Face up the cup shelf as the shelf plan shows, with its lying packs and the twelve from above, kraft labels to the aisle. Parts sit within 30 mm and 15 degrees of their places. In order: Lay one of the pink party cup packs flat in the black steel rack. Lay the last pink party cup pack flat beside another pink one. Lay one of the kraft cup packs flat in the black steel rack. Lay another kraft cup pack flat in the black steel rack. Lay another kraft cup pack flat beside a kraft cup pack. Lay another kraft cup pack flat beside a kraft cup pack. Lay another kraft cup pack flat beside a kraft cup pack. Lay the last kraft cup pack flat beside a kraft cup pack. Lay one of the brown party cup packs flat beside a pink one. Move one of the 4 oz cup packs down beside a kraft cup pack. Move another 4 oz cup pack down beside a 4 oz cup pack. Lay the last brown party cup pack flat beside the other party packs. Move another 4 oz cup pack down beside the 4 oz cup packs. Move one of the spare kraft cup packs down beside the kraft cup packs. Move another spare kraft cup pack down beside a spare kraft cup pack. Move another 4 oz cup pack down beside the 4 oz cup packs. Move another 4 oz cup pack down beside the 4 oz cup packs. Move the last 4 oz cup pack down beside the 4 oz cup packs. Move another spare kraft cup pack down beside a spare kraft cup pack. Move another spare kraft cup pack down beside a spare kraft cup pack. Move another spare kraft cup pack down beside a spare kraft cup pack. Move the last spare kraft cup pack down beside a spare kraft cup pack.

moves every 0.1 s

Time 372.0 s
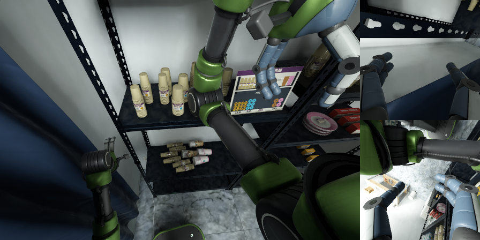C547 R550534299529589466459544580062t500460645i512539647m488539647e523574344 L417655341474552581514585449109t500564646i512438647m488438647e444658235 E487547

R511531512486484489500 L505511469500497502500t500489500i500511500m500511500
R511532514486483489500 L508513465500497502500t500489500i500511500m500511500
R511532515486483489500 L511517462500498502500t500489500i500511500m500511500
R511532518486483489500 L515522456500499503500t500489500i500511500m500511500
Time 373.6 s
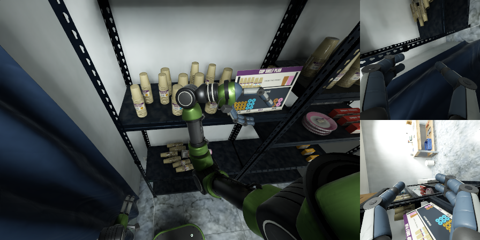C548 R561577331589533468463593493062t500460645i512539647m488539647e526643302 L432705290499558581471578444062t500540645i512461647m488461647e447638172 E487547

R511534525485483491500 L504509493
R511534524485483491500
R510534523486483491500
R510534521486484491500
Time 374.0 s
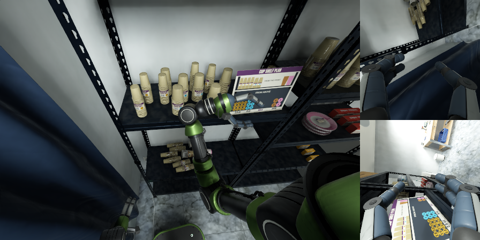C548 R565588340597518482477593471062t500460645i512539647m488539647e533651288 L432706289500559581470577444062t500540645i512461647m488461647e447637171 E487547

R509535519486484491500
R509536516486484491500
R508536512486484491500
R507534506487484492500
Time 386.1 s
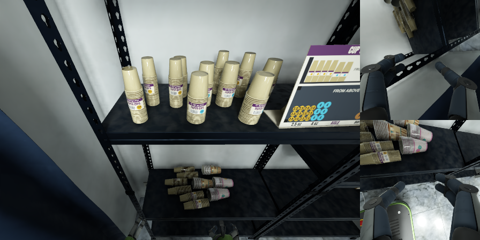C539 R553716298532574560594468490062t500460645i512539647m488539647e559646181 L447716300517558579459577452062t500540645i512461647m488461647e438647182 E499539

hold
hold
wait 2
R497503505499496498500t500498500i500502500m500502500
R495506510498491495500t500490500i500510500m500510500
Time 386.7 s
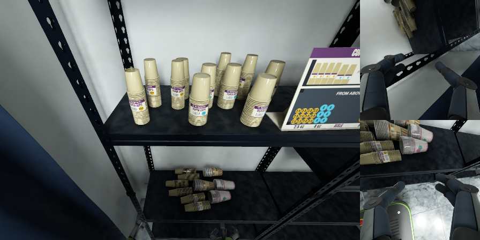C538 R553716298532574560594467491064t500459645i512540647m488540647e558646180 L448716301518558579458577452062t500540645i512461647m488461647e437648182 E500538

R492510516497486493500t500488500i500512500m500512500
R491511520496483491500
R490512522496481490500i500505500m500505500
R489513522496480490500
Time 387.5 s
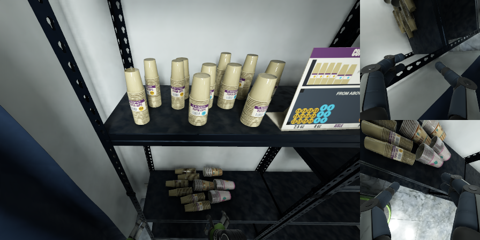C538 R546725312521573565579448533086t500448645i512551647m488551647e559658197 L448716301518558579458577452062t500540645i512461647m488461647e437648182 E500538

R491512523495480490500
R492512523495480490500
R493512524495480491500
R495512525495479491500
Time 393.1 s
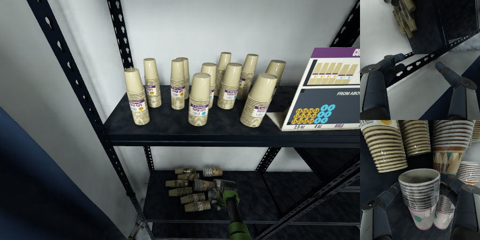C538 R556753352482586548495450587072t500455646i512545647m488545647e556667260 L448716301518559579458577452062t500540645i512461647m488461647e437648182 E500538

Rt500517498i500486499m500486499
Ri500485499m500485499
hold
Ri500486499m500486499
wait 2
R500493499
R500487499
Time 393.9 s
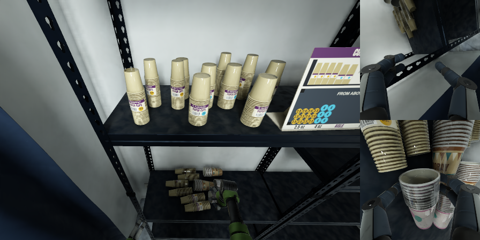C538 R556752352482586548495450587069t500457645i512544647m488543647e556667260 L448716300518559579458577452062t500540645i512461647m488461647e437648182 E500538

R500480499
R500478499
R500477499
R500479499
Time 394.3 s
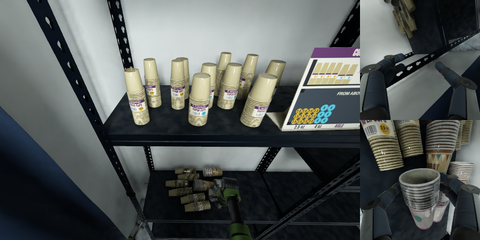C538 R556744352482586548495450587069t500457645i512543647m488543647e556667258 L448716301518559579458577452062t500540645i512461647m488461647e437648182 E500538

R500484499
R500490500
hold
hold
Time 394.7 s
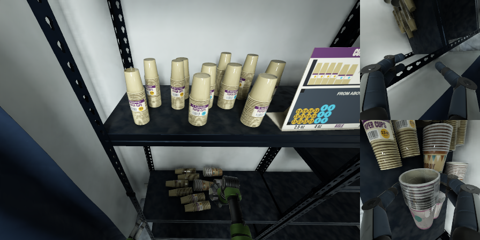C538 R556741352482586548495450587069t500457645i512543647m488543647e556667257 L448716301518559579458577452062t500540645i512461647m488461647e437648182 E500538

hold
R507496496502503503500
R514493492504507507500
R522491490507510511500
R526490490509512514500
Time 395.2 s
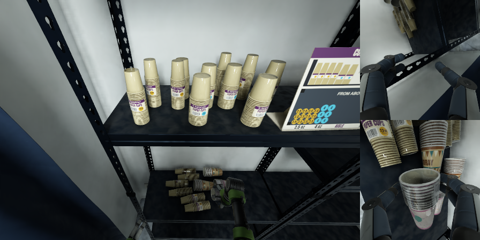C538 R559740351480584551501448585069t500457645i512543647m488543647e556668253 L448716300518559579458577452062t500540645i512461647m488461647e437648182 E500538

R528490494510514515500
R528491497511515516500
R528493500511515516500
R528494501512515515500
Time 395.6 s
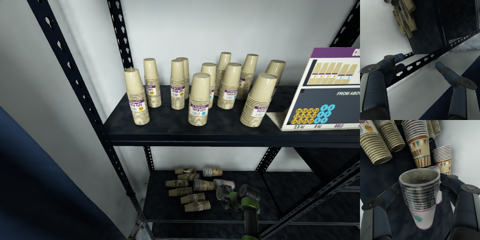C538 R569736350475571566527440575069t500457645i512543647m488543647e556669248 L448716301518559579458577452062t500540645i512461647m488461647e437648182 E500538

R528494502512515514500
R528493502512516514500
R527493502512516514500
R527494501512516514500
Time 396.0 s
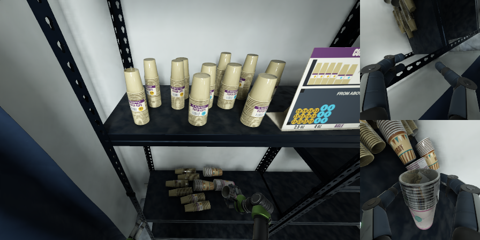C538 R578734351477557579550437560069t500457645i512543647m488543647e557669247 L448716301518559579458577452062t500540645i512461647m488461647e437648182 E500538

R527494501513516513500
R527494501513516512500
R526494501513517512500
R526494500513517511500
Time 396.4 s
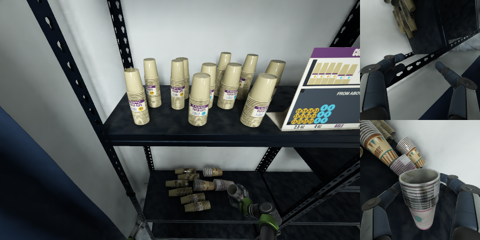C538 R588732352486541590569439539069t500457645i512543647m488543647e557669246 L448716301518559579458577452062t500540645i512461647m488461647e437648182 E500538

R526494500513517511500
R527494499513517511500
R527494499513518510500
R527495498513518510500
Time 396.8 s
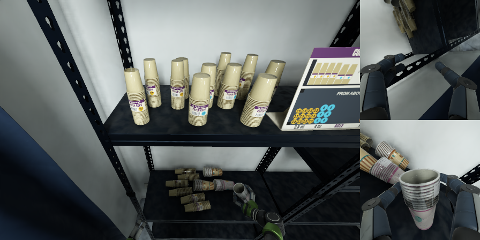C538 R597730352500526596582445515069t500457645i512543647m488543647e557669245 L448716301518559579458577452062t500540645i512461647m488461647e437648182 E500538

R525495498513518510500
R525496497513518510500
R525496496512519509500
R525497495512519508500
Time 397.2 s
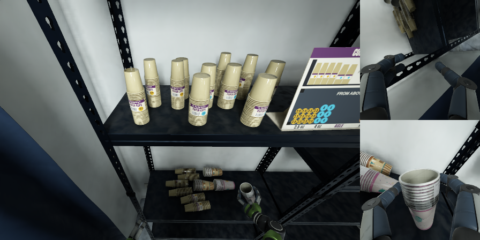C538 R605728352516514598588453493069t500457645i512543647m488543647e557669245 L448716301518559579458577452062t500540645i512461647m488461647e437648182 E500538

R525498494512520508500
R524498493512520508500
R524498492511520508500
R524499491511520508500
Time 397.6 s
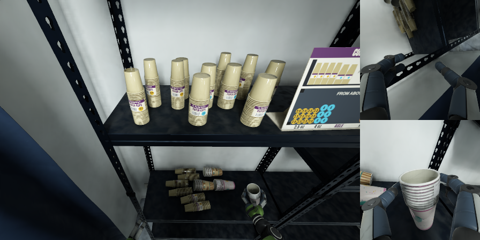C538 R615727349540503592587466463069t500457645i512543647m488543647e557669244 L448716301518559579458577452062t500540645i512461647m488461647e437648182 E500538

R524499490510520508500
R524499489510521508500
R524499487509521507500
R524500485509521507500
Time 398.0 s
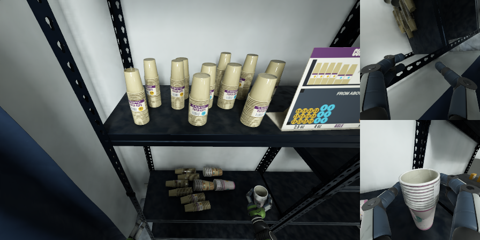C538 R624727346560497580577479440069t500457645i512543647m488543647e557669245 L448716301518559579458577452062t500540645i512461647m488461647e437648182 E500538

R524500483509522508500
R524500482508522508500
R525500479507522508500
R525500477506520507500
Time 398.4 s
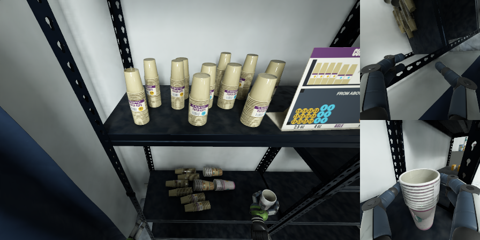C538 R633727339579497562561492421069t500457645i512543647m488543647e557669245 L448716301518559579458577452062t500540645i512461647m488461647e437648182 E500538

R523500478505518506500
R520499481504514505500
R513499487503510503500
R508499493
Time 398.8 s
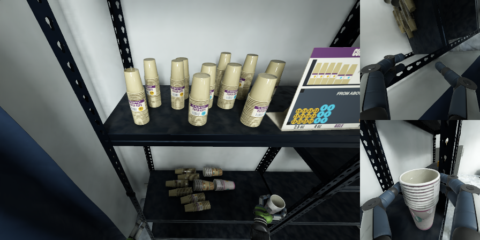C538 R640727332588499547547499412069t500457645i512543647m488543647e556669244 L448716301518559579458577452062t500540645i512461647m488461647e437648182 E500538

hold
hold
hold
hold
R499505500499500501500
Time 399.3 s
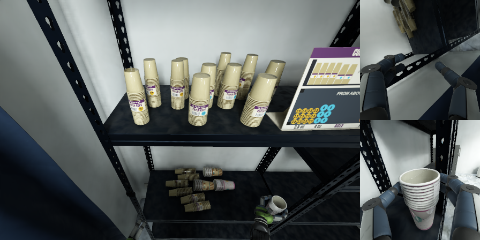C538 R641727332589499545545500411069t500457645i512543647m488543647e557669244 L448716301518559579458577452062t500540645i512461647m488461647e437648182 E500538

R499510500498500502500
R499513500
R499514499
R499512499
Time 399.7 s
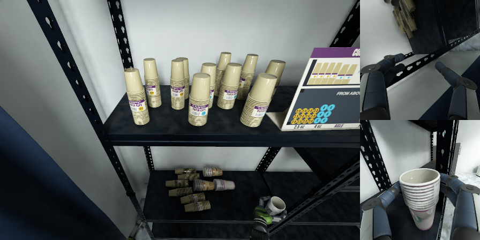C538 R641731332589501545545499411069t500457645i512543647m488543647e558669246 L448716301518559579458577452062t500540645i512461647m488461647e437648182 E500538

R500511499
R500508500
R500507500t500512499i500490499m500490499
Rt500504500i500497500m500497500
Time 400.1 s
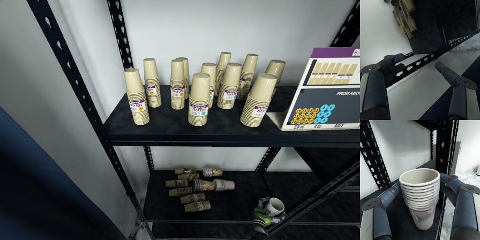C538 R640734332589501545545499411069t500457645i512543647m488543647e561668249 L448716301518559579458577452062t500540645i512461647m488461647e437648182 E500538

Rt500499500i500501500m500501500
Rt500498500i500502500m500502500
Rt500497500i500503500m500503500
Rt500496500i500504500m500504500
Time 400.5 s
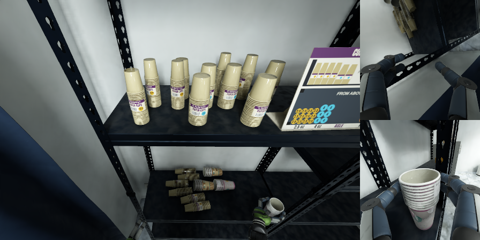C538 R641735332589501545545499411075t500454645i512547647m488546647e561668250 L448716301518559579458577452062t500540645i512461647m488461647e437648182 E500538

hold
Rt500497500i500501500m500501500
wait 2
R492498496 L503501512498499498500t500509500i500492500m500492500
R483496491 L507503525495497496500t500512500i500488500m500488500
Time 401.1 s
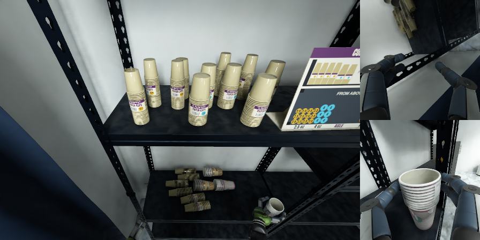C538 R640735331589501545545499411081t500451645i512548647m488548647e561668249 L449716301518559579459577452065t500542645i512460647m488460647e437648183 E500538

R474496487 L512505540492496494500
R468498486500498500500 L515505549490495493500i500494500m500494500
R464507489499495500500 L516505553489495493500
R462516496499490499500 L516504551490495493500
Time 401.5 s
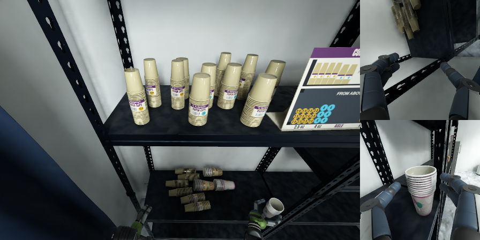C538 R632734328589502546546499411081t500451645i512548647m488548647e554669241 L452718314518564575466575444085t500552645i512450647m488450647e438659200 E500538

R459522510498485499500 L514503544491496494500
R458522525497481500500 L510502536493497495500
R459515540495480502500 L506500523495498497500
R461507550494479503500
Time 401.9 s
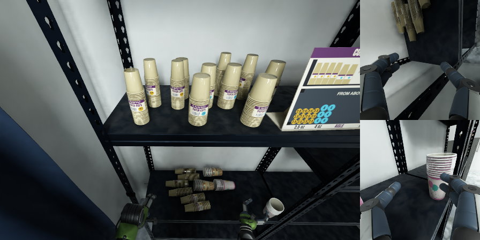C538 R616741334578504562562496422081t500450645i512548647m488548647e556669244 L457719329520570568474571434085t500552645i512450647m488450647e440666217 E500538

R463498555492479504500
R464491557491480504500
R463486556490482504500
R459483553490483503500 L500500499
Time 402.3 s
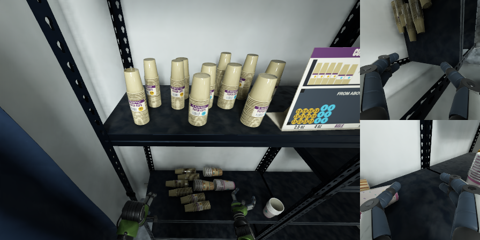C538 R604740354562514578579493439081t500450645i512548647m488548647e556669247 L457719330520571568475570434085t500552645i512450647m488450647e440666218 E500538

R453482545489485503500
R447482535489486503500
R444484519489489502500
R445486505490491502500
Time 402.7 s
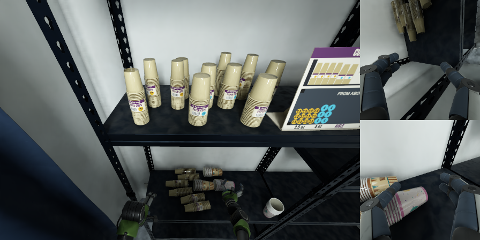C538 R586735367548526584588489453081t500450645i512548647m488548647e555669244 L457719330520571568475570434085t500552645i512450647m488450647e440666218 E500538

R449490492491493501500
R455492484493494501500
R460495478494495500500
R465496474494495500500
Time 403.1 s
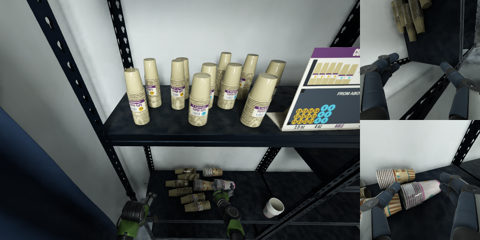C538 R570732363542534584591485461081t500450645i512548647m488548647e553669235 L457719330520571568475570434085t500552645i512450647m488450647e440666218 E500538

R468496471495496500500
R471496468495496501500
R473495464495496501500
R475494459494495500500
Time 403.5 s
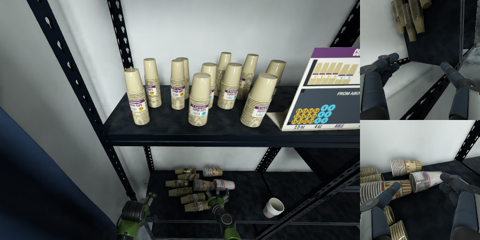C538 R560731353538540584593483466081t500450645i512548647m488548647e553667224 L457719330520571568475570434085t500552645i512450647m488450647e440666218 E500538

R477493453493495500500
R479491446492495500500
R484489440490496500500
R489486435488496499500
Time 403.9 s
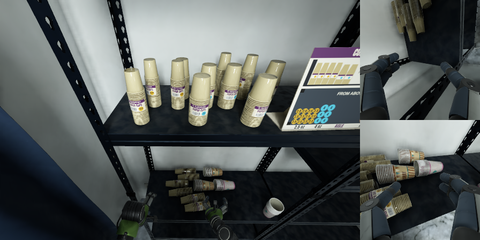C538 R552729336533548582594480473081t500450645i512548647m488548647e556663208 L457719330520571568475570434085t500552645i512450647m488450647e440666218 E500538

R496482434485496499500
R500479433482496498500
R504477436480497497500
R506477440480498496500
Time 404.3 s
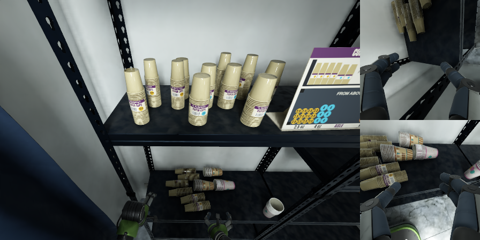C538 R551724316530560574595475481081t500450645i512548647m488548647e558654190 L457719330520571568475570434085t500552645i512450647m488450647e440666218 E500538

R506478449482499496500
R506482459485500497500
R504488475490500498500
hold
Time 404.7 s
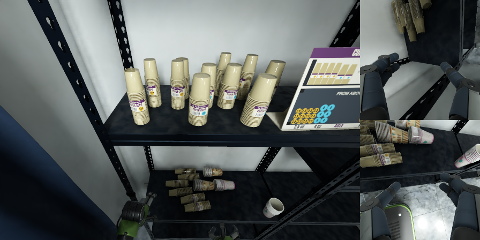C538 R553717299532572561594469488081t500450645i512548647m488548647e558647180 L457719330520571568475570434085t500552645i512450647m488450647e440666218 E500538

R501498497
hold
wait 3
L500500499
R499501500
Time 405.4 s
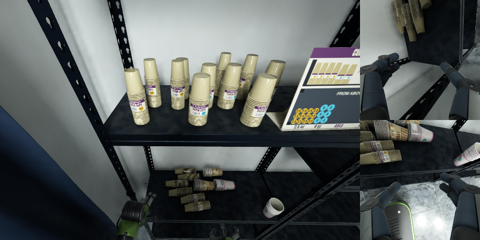C538 R553716298532574559594468489081t500450645i512548647m488548647e558646180 L457719330520571568475570434085t500552645i512450647m488450647e440666218 E500538

hold
hold
hold
hold
B500495500
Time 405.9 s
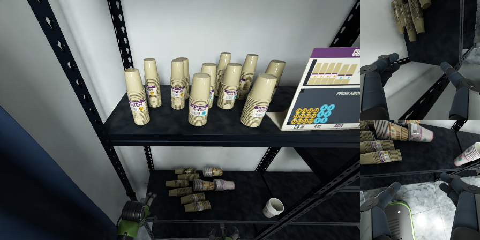C538 R553716298532574559594468489081t500450645i512548647m488548647e559646180 L457719330520571568475570434085t500552645i512450647m488450647e440666218 E500538

B500486500
B500476500
B500466500
B499457499
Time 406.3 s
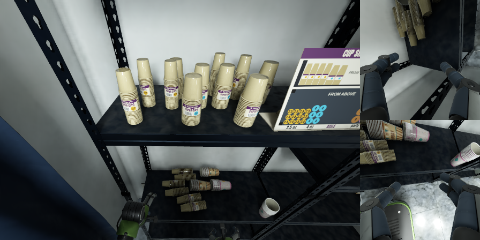C538 R553711298532574559594468489081t500450645i512548647m488548647e559641180 L458714330520571568475570434085t500552645i512450647m488450647e441661219 E500538

B499450499
B500444499
B500439499
B499435499
